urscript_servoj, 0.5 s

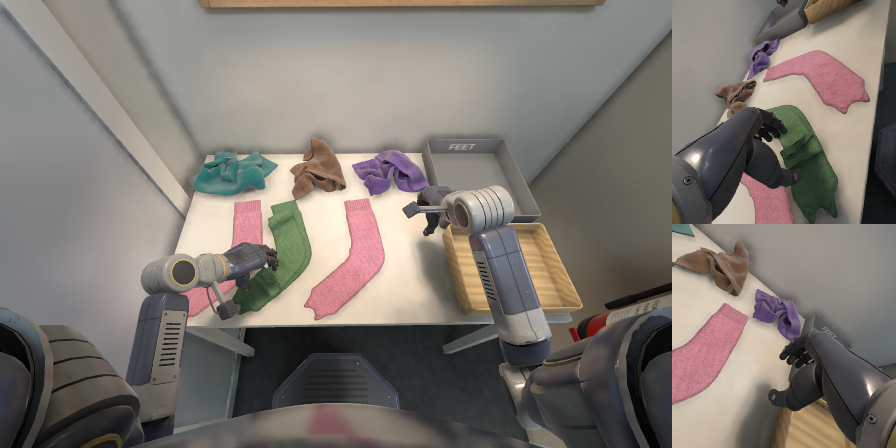R joints 69 23 -76 112 14 -80 15, 465 -218 944, 0 0 -100, 100 1 0, 50, tips 15 14 125, 21 79 126, 4 79 125, -13 80 122, -27 82 110. L joints -35 -20 43 114 43 -72 -50, 348 186 867, 2 -2 -100, -72 69 -3, 60, tips 15 -9 125, 21 -84 126, 4 -84 125, -13 -85 122, -28 -87 109. Torso joints 663. Base. Head 0 58. Camera 101 0 1509, 53 0 -85, 0 -100 0
servoj([1.2058, 0.3956, -1.3311, 1.9588, 0.2515, -1.3912, 0.2647]) # right
rq_move(121) # right
set_thumb([0.015, 0.014, 0.125]) # right
set_index([0.021, 0.079, 0.126]) # right
set_middle([0.004, 0.079, 0.125]) # right
set_ring([-0.013, 0.080, 0.122]) # right
set_little([-0.027, 0.082, 0.110]) # right
servoj([-0.6176, -0.3503, 0.7471, 1.9868, 0.7446, -1.2599, -0.8676]) # left
rq_move(95) # left
set_thumb([0.015, -0.009, 0.125]) # left
set_index([0.021, -0.084, 0.126]) # left
set_middle([0.004, -0.084, 0.125]) # left
set_ring([-0.013, -0.085, 0.122]) # left
set_little([-0.028, -0.087, 0.109]) # left
set_torso([0.663])
set_base([0.000, 0.000, 0.0000])
set_head([-0.0012, 1.0122])

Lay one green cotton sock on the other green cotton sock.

rq_move(122) # right
set_middle([0.004, 0.080, 0.125]) # right
servoj([-0.5882, -0.3966, 0.7399, 1.9854, 0.8284, -1.2066, -0.9190]) # left
set_middle([0.004, -0.085, 0.125]) # left
set_little([-0.027, -0.087, 0.109]) # left
set_base([0.000, 0.000, 0.0001])
